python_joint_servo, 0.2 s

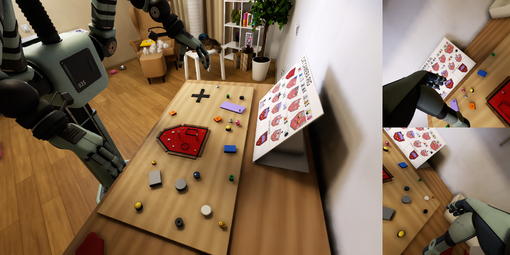R joints 155 -11 -47 124 -45 -4 -15, 456 -331 273, 0 0 -100, 100 0 0, 81, tips 13 -10 103, 18 89 104, 3 90 105, -11 90 102. L joints 154 4 30 100 30 -19 1, 555 90 325, 0 0 -100, -100 0 0, 81, tips 13 10 103, 18 -89 104, 3 -89 105, -11 -90 102. Torso joints 742. Base. Camera 769 -507 590, -30 69 -66, 95 30 -11
right.servo_j([2.697, -0.184, -0.815, 2.169, -0.783, -0.066, -0.254])
right.gripper.move(0.081)
right.move_thumb(0.013, -0.010, 0.103)
right.move_index(0.018, 0.089, 0.104)
right.move_middle(0.003, 0.090, 0.105)
right.move_ring(-0.011, 0.090, 0.102)
left.servo_j([2.696, 0.068, 0.527, 1.745, 0.525, -0.327, 0.020])
left.gripper.move(0.081)
left.move_thumb(0.013, 0.010, 0.103)
left.move_index(0.018, -0.089, 0.104)
left.move_middle(0.003, -0.089, 0.105)
left.move_ring(-0.011, -0.090, 0.102)
torso.move(0.742)
base.move(0.000, 0.000, 0.000)

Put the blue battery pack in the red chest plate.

right.servo_j([2.704, -0.189, -0.817, 2.179, -0.784, -0.065, -0.257])
left.servo_j([2.704, 0.073, 0.528, 1.756, 0.525, -0.324, 0.022])
base.move(0.027, -0.013, -0.018)
